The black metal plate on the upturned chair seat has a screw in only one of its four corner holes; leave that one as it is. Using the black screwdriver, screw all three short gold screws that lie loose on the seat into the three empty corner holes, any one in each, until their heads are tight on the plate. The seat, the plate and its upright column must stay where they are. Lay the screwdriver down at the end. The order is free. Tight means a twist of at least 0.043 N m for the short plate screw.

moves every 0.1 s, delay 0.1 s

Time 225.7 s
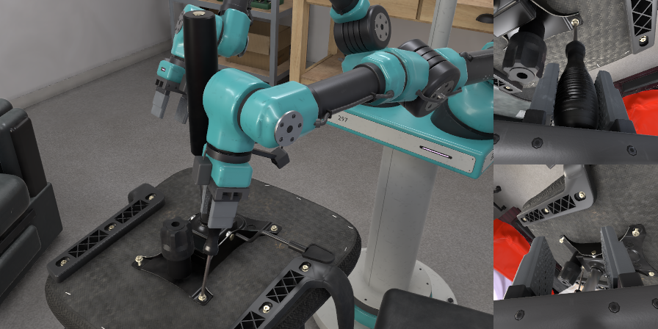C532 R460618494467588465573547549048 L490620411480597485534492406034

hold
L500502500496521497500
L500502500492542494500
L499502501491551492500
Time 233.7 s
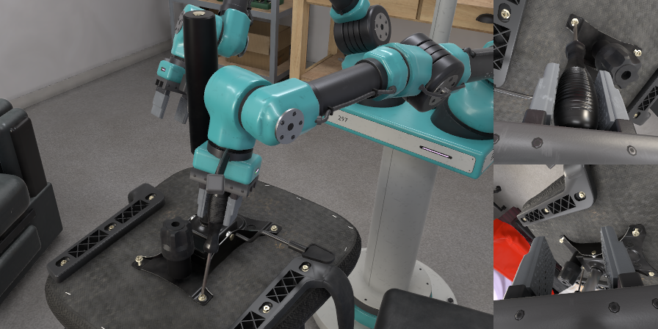C532 R460618494467588465573547549048 L490620412481597486404485524034

L500500499510447508500
L500499500510448508500
L500500500510449508500
L500499499510447508500
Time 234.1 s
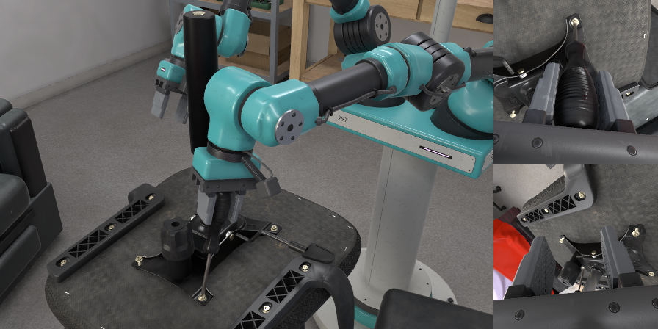C532 R460618494467588465573547549048 L490620412480597485419475447034

L499500499510448507500
L500499500510448508500
L500500500510448508500
L501500499510449508500
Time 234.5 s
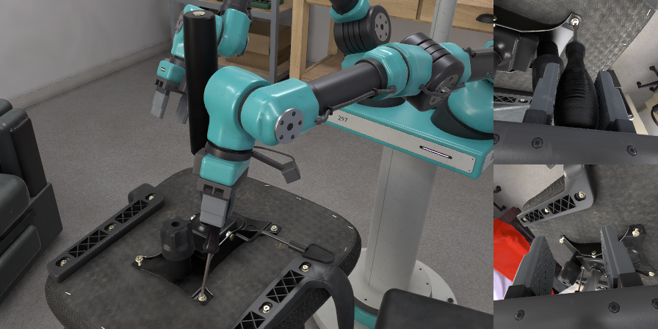C532 R460618494467588465573547549048 L490620411480597484483481403034

L500502500509456506500
L500502499505476504500
L499505499502492501500
L500503499
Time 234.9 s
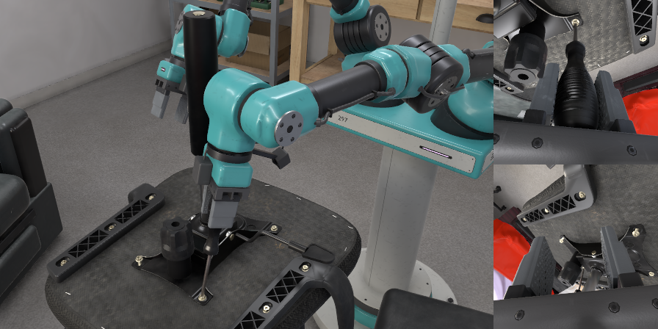C532 R460618494467588465573547549048 L490621411480597484533492406034

hold
hold
L499503500496521497500
L499503501492542494500
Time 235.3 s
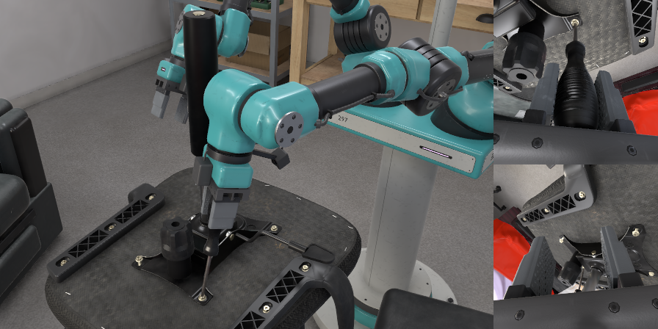C532 R460618494467588465573547549048 L490621411480597485531491405034

L499504501490551493500
L499504500490552492500
L499504500492546493500
L499504500494532495500
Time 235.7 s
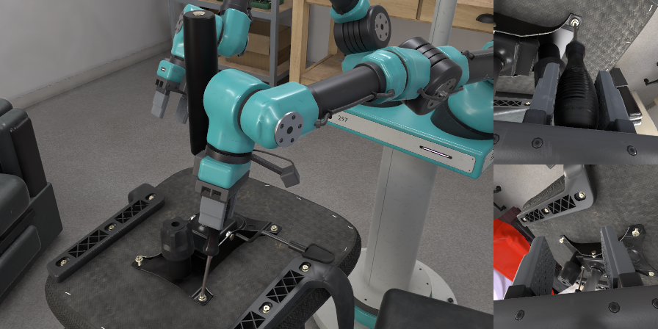C532 R460618494467588465573547549048 L490621411480597485459478412034

L499504500496522497500
L500504500496519497500
L500504500497518498500
L500504500497518498500
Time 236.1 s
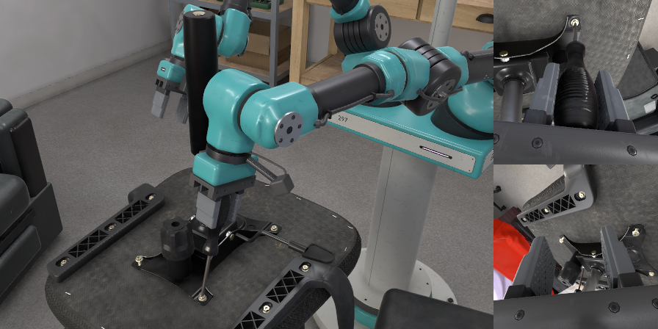C532 R460618494467588465573547549048 L490621411480597485432475431034

L499504500496519497500
L499504500494530495500
L500504500492543494500
L500504500492542494500
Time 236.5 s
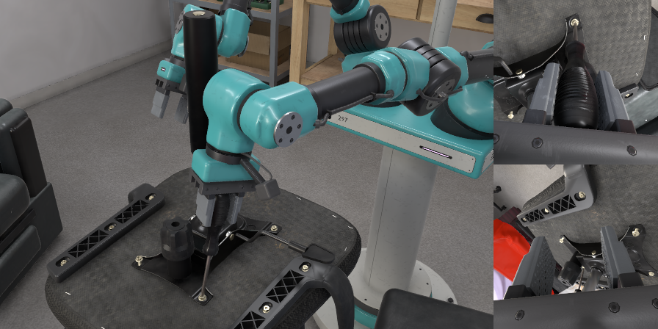C532 R460618494467588465573547549048 L490621411480597485410476463034

L500504500494530496500
L499504500496521497500
L499504500497518497500
L499504500496518497500
